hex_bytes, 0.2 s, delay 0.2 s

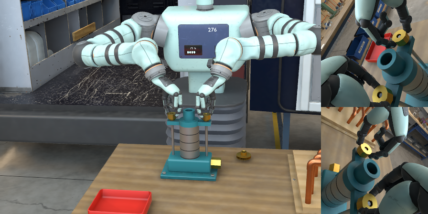R 15 479 1351, -1 100 1, 69 1 -72, 12, tips 14 22 104, 13 57 105, 6 37 56. L 117 479 1330, 0 100 1, 72 -1 69, 12, tips 12 -23 104, 14 -57 105, 6 -37 55. Base. Camera 673, -1 32 95, 100 4 0

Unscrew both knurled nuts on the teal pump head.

8077F97F87F88002C5FFF80080080080080080080080D7ED7FA7FB8017F87FB2BFFFF800800800800800800800800800800800800
